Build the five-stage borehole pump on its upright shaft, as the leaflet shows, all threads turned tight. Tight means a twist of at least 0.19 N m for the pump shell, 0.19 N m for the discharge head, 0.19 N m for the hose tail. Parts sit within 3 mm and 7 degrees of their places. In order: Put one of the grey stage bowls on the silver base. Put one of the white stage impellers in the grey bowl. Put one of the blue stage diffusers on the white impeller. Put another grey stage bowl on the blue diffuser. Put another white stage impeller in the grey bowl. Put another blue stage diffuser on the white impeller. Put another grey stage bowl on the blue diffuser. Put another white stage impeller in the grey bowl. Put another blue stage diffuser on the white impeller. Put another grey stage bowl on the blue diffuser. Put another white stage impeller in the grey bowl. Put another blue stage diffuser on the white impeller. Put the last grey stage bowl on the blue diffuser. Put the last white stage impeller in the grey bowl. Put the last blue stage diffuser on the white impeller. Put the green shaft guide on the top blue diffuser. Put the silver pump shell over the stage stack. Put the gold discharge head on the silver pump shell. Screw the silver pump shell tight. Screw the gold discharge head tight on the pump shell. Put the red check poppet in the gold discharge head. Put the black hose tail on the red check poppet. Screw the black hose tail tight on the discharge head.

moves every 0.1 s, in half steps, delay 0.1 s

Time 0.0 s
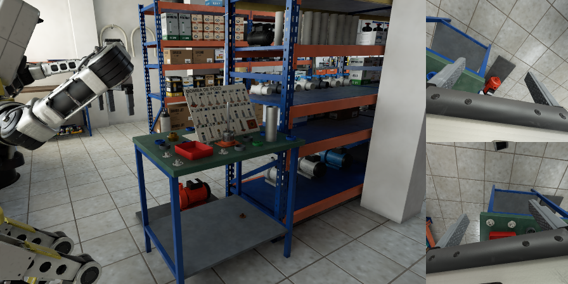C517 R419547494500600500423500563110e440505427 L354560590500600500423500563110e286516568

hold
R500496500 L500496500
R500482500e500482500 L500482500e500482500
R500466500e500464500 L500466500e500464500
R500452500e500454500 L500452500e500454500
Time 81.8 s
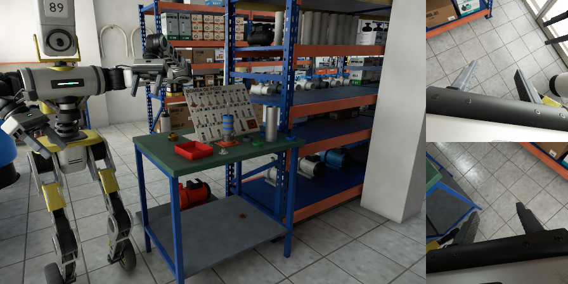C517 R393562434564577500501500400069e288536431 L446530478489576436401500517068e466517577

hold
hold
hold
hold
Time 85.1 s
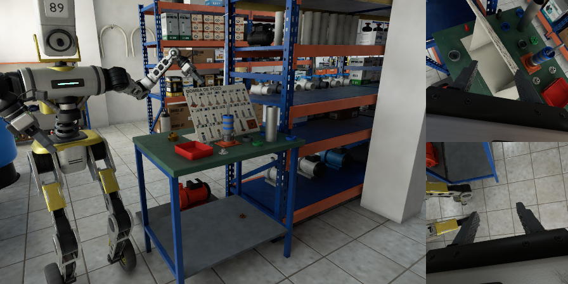C517 R380565449541586529558500418069e287535431 L489537649570572496495500400068e398547644

L556588580501466504500e521516492
L557596568500468507500e526512492
L558602562500470507500e535510490
L557604560500468507500e537500494
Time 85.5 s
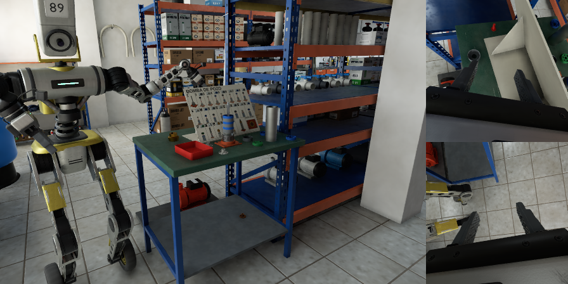C517 R380565449541586529558500418069e287535431 L500557666565575512519499402068e404550642

L556604559499468506500
L554600560499470506500
L554598557497470507500
L551594552497472507500
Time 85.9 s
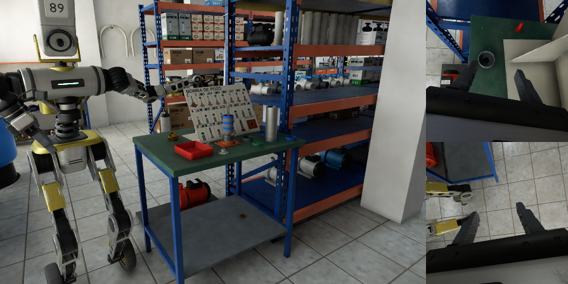C517 R380565449541586529558500418069e287535431 L511579680556579525541500409068e416549639

L542572539498478504500
L528546527499484503500
L516518513
hold
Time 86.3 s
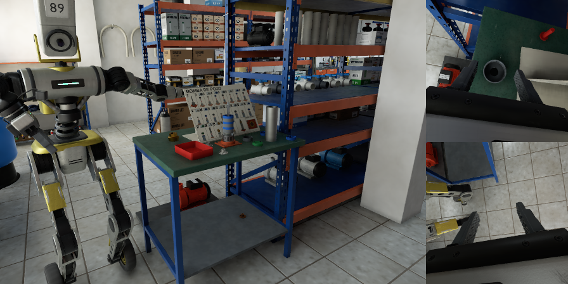C517 R380565449541586529558500418069e287535431 L517593688549581531554500416068e428546634

hold
hold
L502500499
hold
L502506499
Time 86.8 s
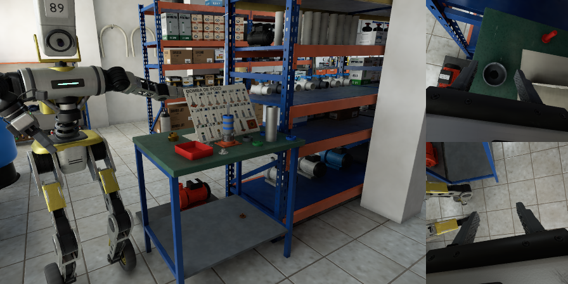C517 R380565449541586529558500418069e288535431 L518593688549581532554500416068e428546634

L502518499
L501530497e505516489
L499536498
L499536498
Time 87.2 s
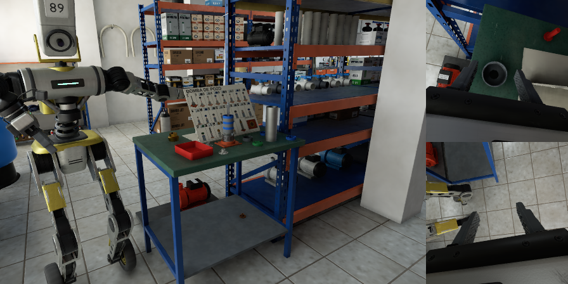C517 R380565449541586529558500418069e288535431 L518598687549581531554500416068e429549633

L500530500
L500520500
L500508500
hold
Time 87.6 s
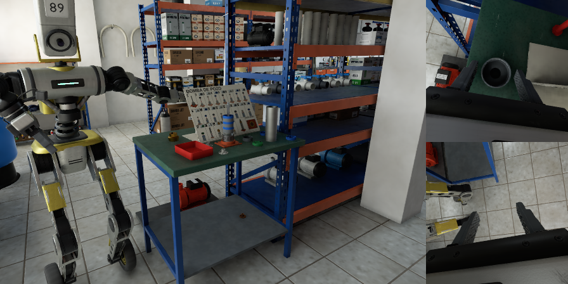C517 R380565449541586529558500418069e288535431 L518603687549581532554500416068e431550631

hold
L500500500499500498481
hold
hold
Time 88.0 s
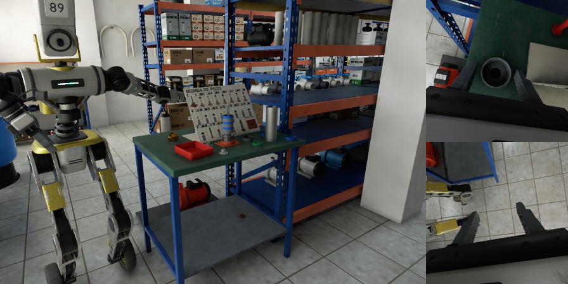C517 R380565449541586529558500418069e287535431 L518603687550581531554499416052e430550631

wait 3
L500496500
L500476500
L500456500
L500448500
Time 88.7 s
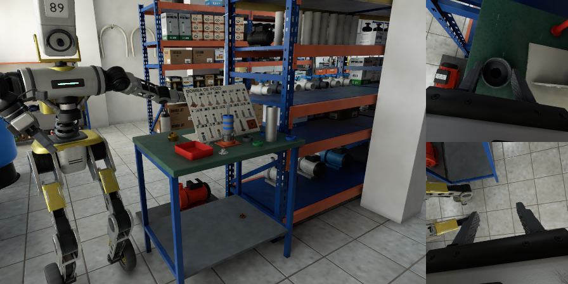C517 R380565449541586529558500418069e288535431 L518600687550581531554499416052e429548633

L500452500
L500470500
hold
hold
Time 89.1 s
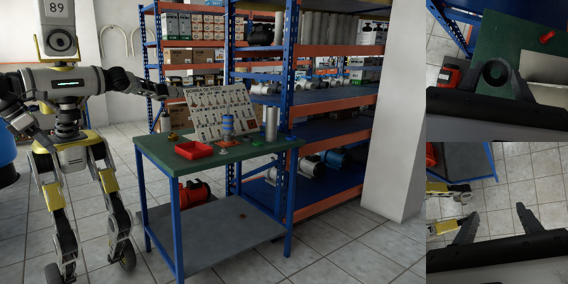C517 R380565449541586529558500418069e287535431 L518592687550581531554499416052e428546635

hold
L500500500
L499496498
L494482495500502500500
L485464486501504502500e472504512
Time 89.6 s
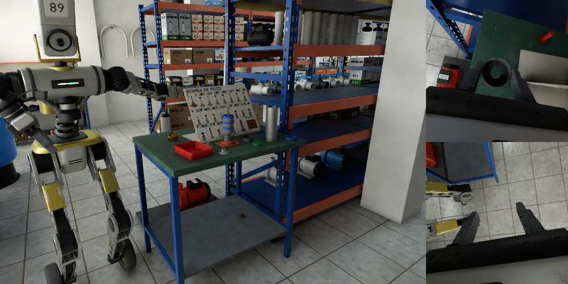C517 R380565449541586529558500418069e287535431 L518591687550581531553499415052e426546635

L474434477500508500500e458504520
L464412469500510500500e448498524
L458398464500512500500e451490524
L458394461500514500500e459484521
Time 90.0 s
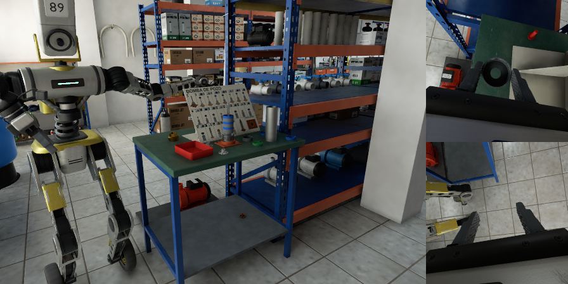C517 R380565449541586529558500418069e287535431 L511573681552581528547500412052e416546640

L460394460500514500500e468482517
L460394457500510500500e480478514
L469396448498504501500e494474509
L481400438498496501500e511470505
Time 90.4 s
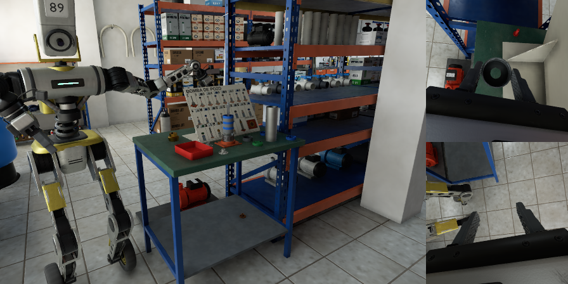C517 R380565449541586529558500418069e287535431 L502551671554581524541500409052e411541643

L496410425498486501500e529466499
L511420414500478500500e544462494
L521434405500472500500e557456487
L529450397500470500500e556440486
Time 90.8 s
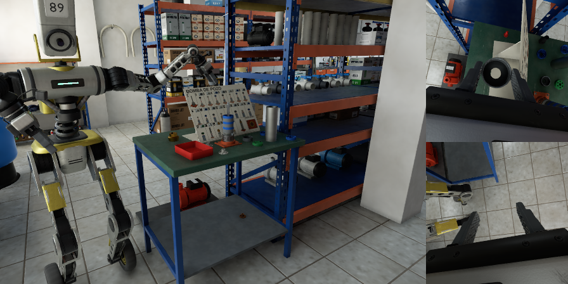C517 R380565449541586529558500418069e287535431 L503534654550581532554500416052e420534642

L534474391498476501500e549444483
L534496388498486501500e551452479
L534518388500496500500e543470478
L536536390500502500500
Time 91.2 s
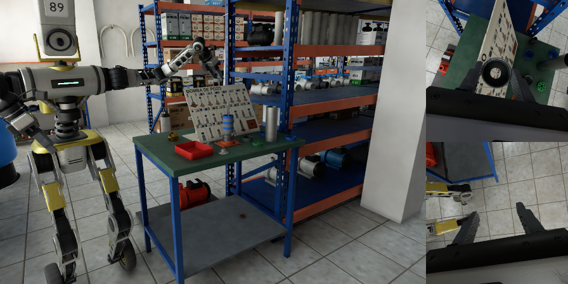C517 R380565449541586529558500418069e288536431 L511532630545581538564500423052e430524638

L536542390499506498500
L534546391497508499500
L529544395498508501500
L526540397500506500500
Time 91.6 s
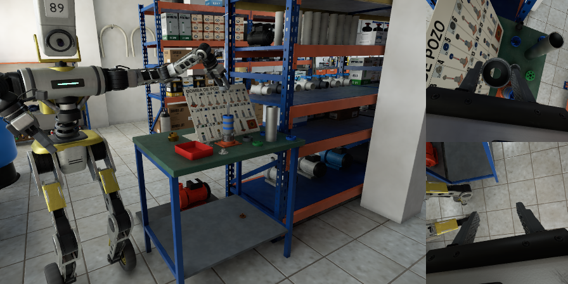C517 R380565449541586529558500418069e288535431 L518541607547581535560500420052e440522631

L518532403500504500500
L509522411
L504514432
L502510450
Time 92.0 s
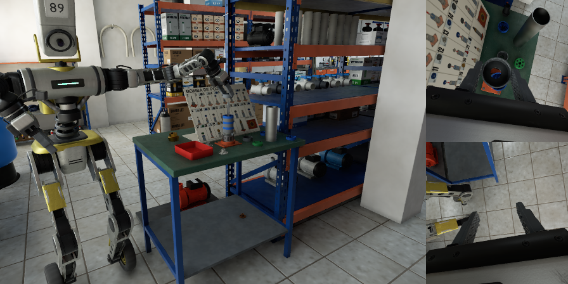C517 R380565449541586529558500418069e288535431 L520546589548581534559500419052e448522622

L502506474
hold
hold
L498516501
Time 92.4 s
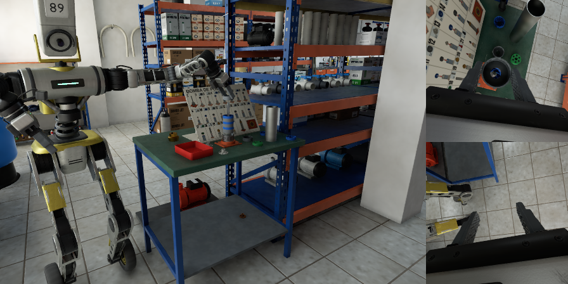C517 R380565449541586529558500418069e288535431 L520547585548581534559500419052e450522620

L498536501
L501560502
L501574502
L500568500
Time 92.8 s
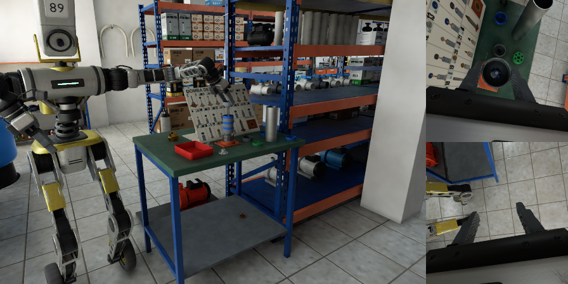C517 R380565449541586529558500418069e288535431 L520559586548581534559500419052e449522622

L500552500
L500536500
L500522500
L497510499
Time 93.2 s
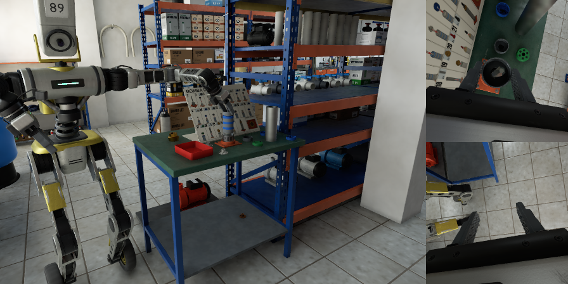C517 R380565449541586529558500418069e288535431 L520567586548581534559500419052e448522622

L498504501
L500502500
hold
L500502500500500500516
hold
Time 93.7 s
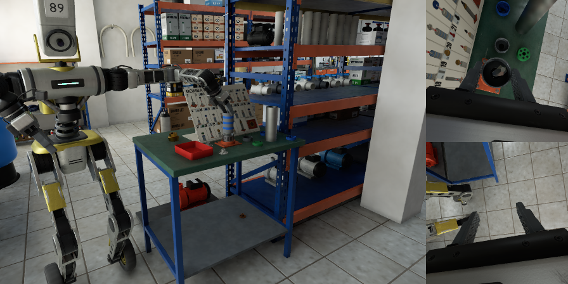C517 R380565449541586529558500418069e288535431 L520567586548581534559500419061e448522623

hold
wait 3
L499498498
L493484493
L480466485
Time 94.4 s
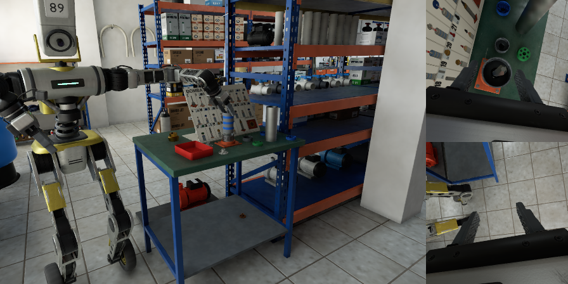C517 R380565449541586529558500418069e288535431 L520566585548581534559500419068e448522623

L458448475500508500500
L439440472500522500500
Re500498500 L420452475502544499500e453502548
L409472481502564499500
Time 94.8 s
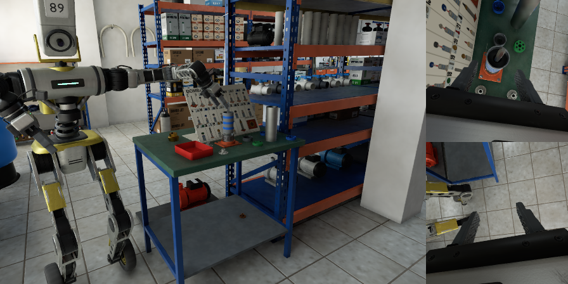C517 R380565449541586529558500418069e288535431 L507555580554580526544500410068e443521628

L406486477502574499500
L409488471501576497500
L418490459499578498500e418512547
L426488449499578498500e432522532
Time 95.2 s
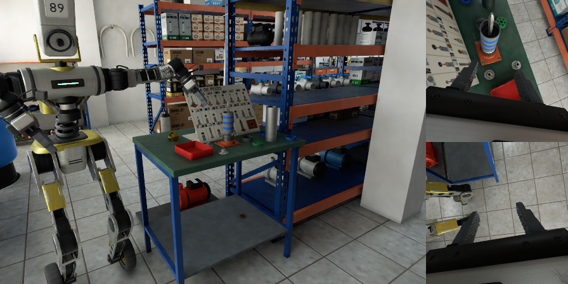C517 R380565449541586529558500418069e288535431 L488552574561579494491500400068e425523640

L435488438499576498500
L439488430499576498500
L443490425499576498500
L443488425499576498500e511512492
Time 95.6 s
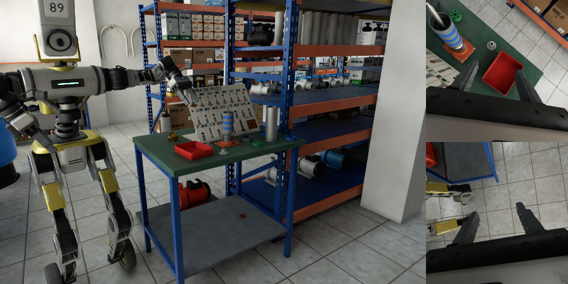C517 R380565449541586529558500418069e287535431 L475550559550578462439500420068e418526643

L441488426499576498500e522512490
L441488426497574499500e535508483
L441488429497574499500e542502480
L440488432497574499500e553498471
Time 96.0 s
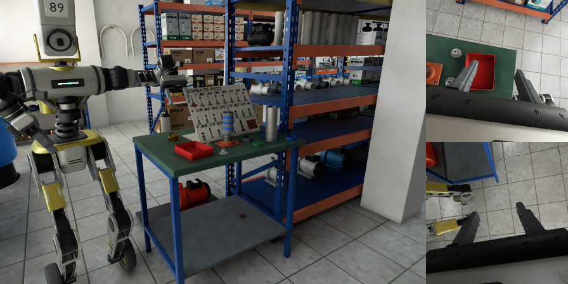C517 R380565449541586529558500418069e287535431 L463547544523577441407500464068e425527640

L444488437497570499500
L448490443500564500500
L459492458500550500500
L472496471498534501500
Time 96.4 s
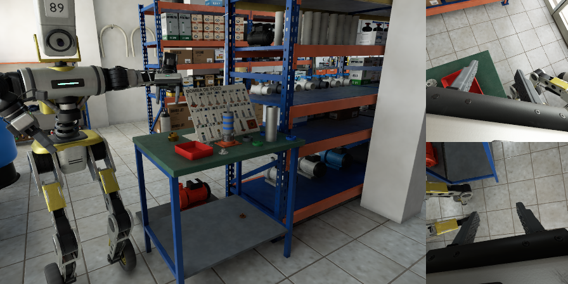C517 R380565449541586529558500418069e287535431 L452545532494577437400500509068e437525633

L486498488498516501500
hold
L500500500499500498500
hold
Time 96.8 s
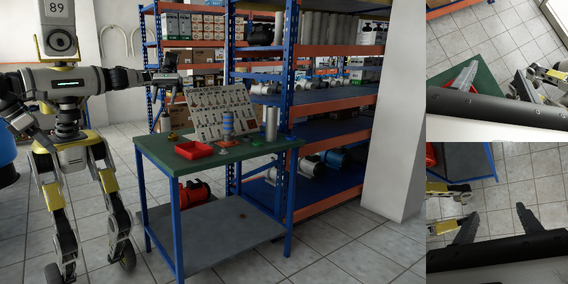C517 R380565449541586529558500418069e287535431 L450545530489576436401500517068e439525632

L500500500500500500500
L500498500
R500492500e500492500 L500490500e502494499
R500476500e500476500 L502478499e502480499
R500460500e502462499 L500462500e499464498
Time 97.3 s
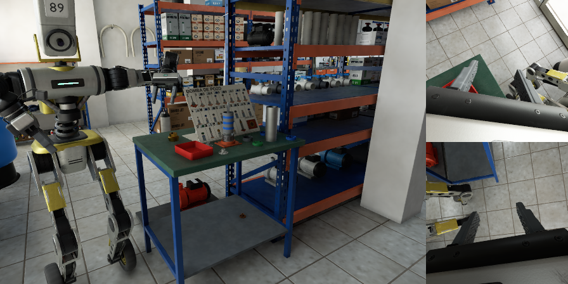C517 R380564449541586529558500418069e287533431 L450543530489576436401500517068e439523631

R500450500e502458499 L500450500e502460496
R500452500e502458499 L500450500e503460498
R500460500e502460499 L500460500e499462498
R500468500e500466500 L500468500e498466501
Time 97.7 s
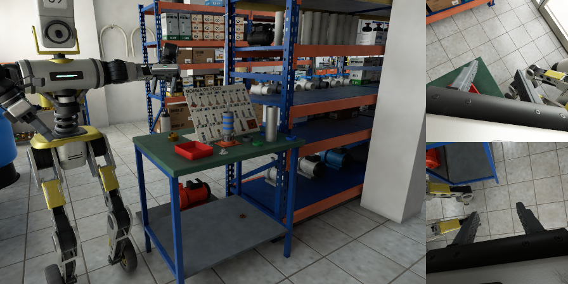C517 R380554449541586529558500418069e288524431 L450533530489577436401500517068e439515631

R500466500e500466500 L500466500e500464500
R500466500e500466500 L500466500e500466500
R500468500e500468500 L500468500e500468500
R499470498e500468500 L500470500e497468499
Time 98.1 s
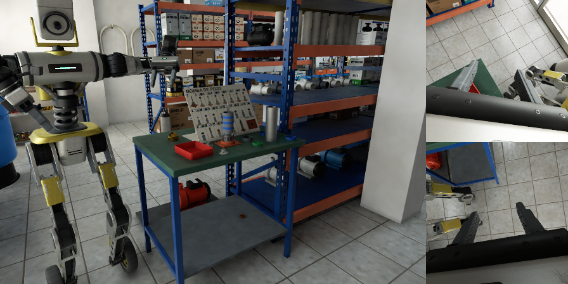C517 R380546449541586529558500418069e288517431 L450526530489577436401500517068e439508631

R500470500e500468500 L500470500e500468500
R500476500e498472501 L500476500e498470501
Re498480501 Le497478502
hold
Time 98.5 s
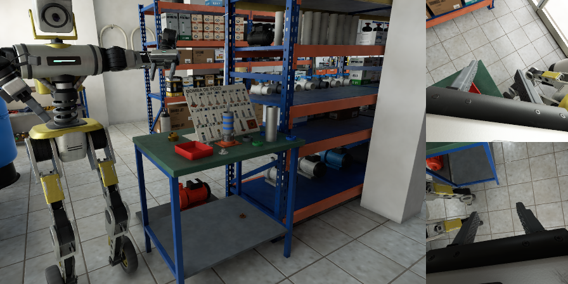C517 R380541449541586529558500418069e288511431 L450520530489576436401500517068e439501631

hold
hold
hold
B500500498
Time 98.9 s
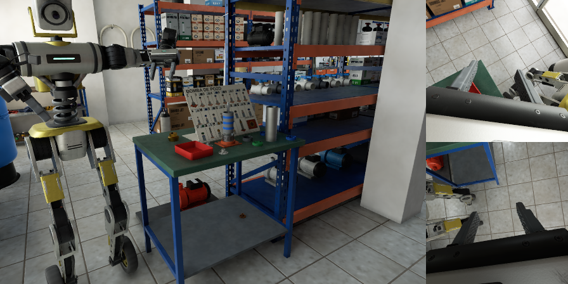C517 R380541449541586529558500418069e287511431 L450521530489576436401500517068e439501631

B500500487
B500500470
R499500498 L499500498 B500500456
B500500453
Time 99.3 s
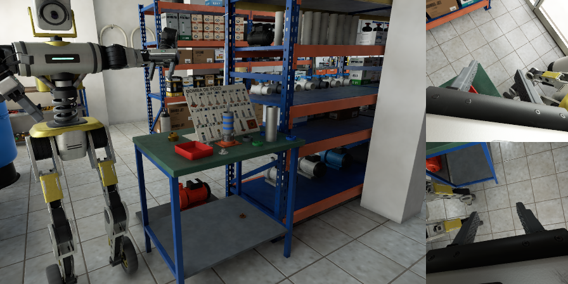C517 R372541446543586526551500414069e279511435 L448521522485576437403500524068e445501624

B500500462
B501500480
B506500489
L501500502 B518500481
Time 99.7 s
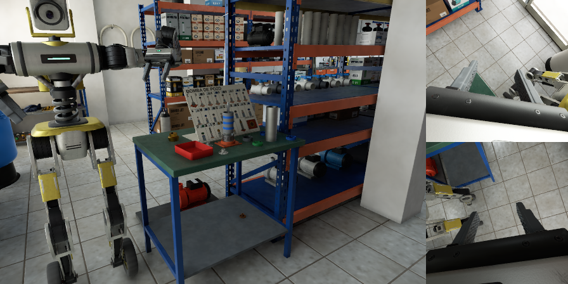C517 R365541444545586522544500410069e270511440 L446521513480576439405500532068e451501615

L501500497 B532499463
B544498447
R499502496 B552497437
L501500497 B557496431
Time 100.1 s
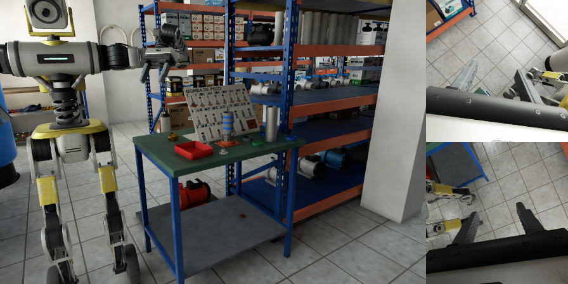C517 R358541426548586516531500405069e264511436 L448521483471576442411500545068e468501583

B559496430
B556497433
R498500501 B549497440
B539498452
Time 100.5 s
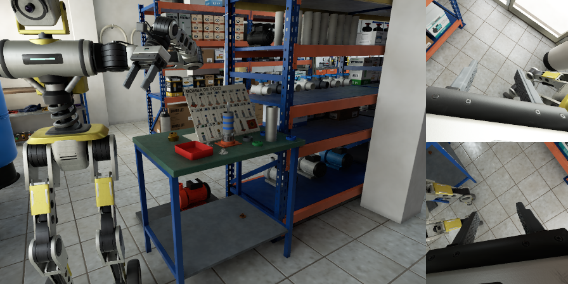C517 R344541404550586506512500401069e254511432 L444521441460577449421500562068e483501536

R499498503 B527499467
L501498504 B513500483
R504498502498500501500 L502498506 B504500498
B503500507
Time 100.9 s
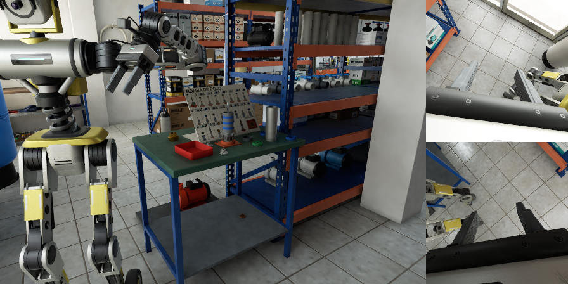C517 R339541397550586503506500400069e251511431 L441521429457577452425500566068e486501521

L501500502 B507500514
B513500519
B517500525
L501500502 B521501530
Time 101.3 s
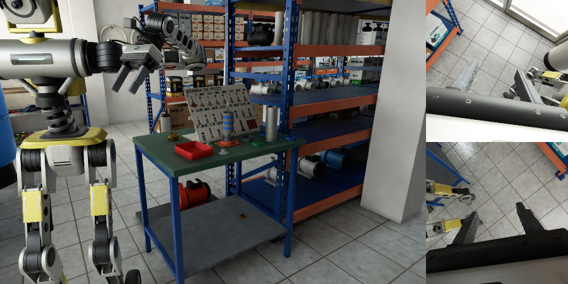C517 R345541392550587505511500401069e256511421 L446521429460576449422500562068e485501523

B525501536
B529501542
R502500499 B532501548
B535502553
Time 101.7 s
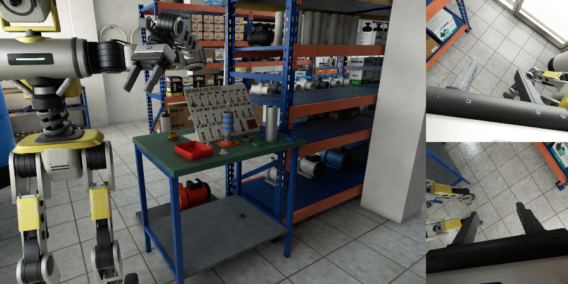C517 R361541380549587511523500403069e269511397 L456521429467576445415500552068e484501527

B538502557
B541502561
B544502566
B547503570
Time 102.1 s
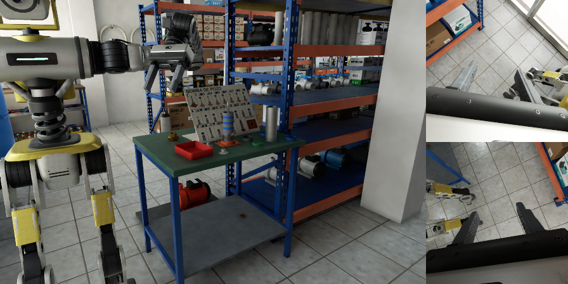C517 R387541365546587520540500408069e293511366 L472520431477576440407500536068e481501533

R503500501 B549504573
B551504576
L501500502 B553504579
B554504582
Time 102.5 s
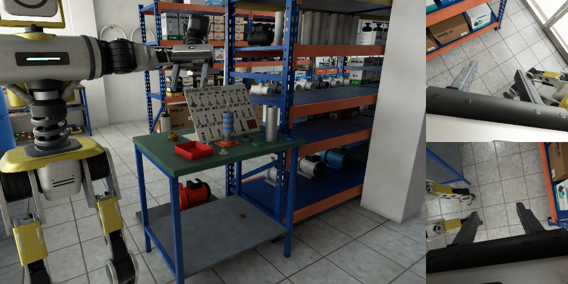C517 R423541355540587530560500420069e331511334 L490520438491576436401500514068e476501539

B555504584
B557504585
B558505586
B558505587
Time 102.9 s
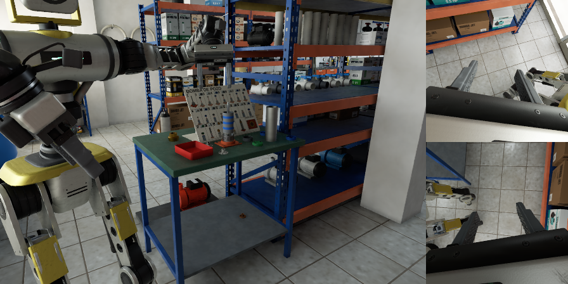C517 R464541352531587539578500437069e380511309 L508520449507576436401500489068e470501544

L501502502 B557505587
B557504587
B557504586
B557504585
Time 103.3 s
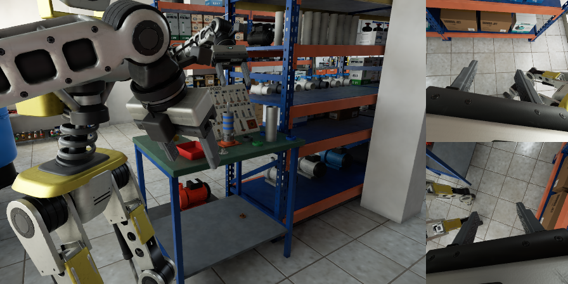C517 R505541360520587546591500460069e436511297 L523521466524576440407500464068e461501547

B556505584
B555505582
B553504579
B551503576
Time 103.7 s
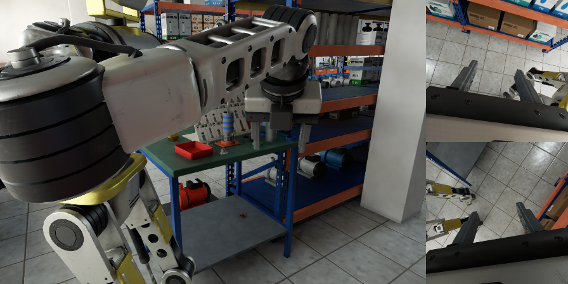C517 R542541378508587549599500483069e490511300 L533521485537576448418500442068e454501548

B548503573
B546503570
B544503566
B542502562
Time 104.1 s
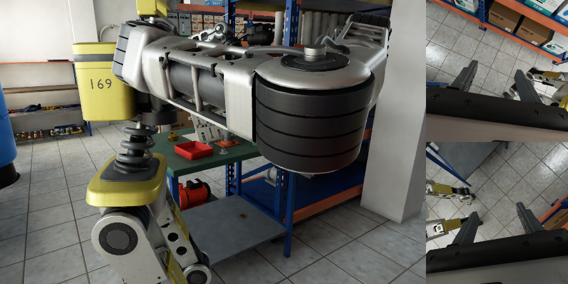C517 R568541400498587550600500504069e534511312 L538521502548576457432500426068e447501548

B538502558
R499500498 B535502553
B532502547
L500500500 B528501542
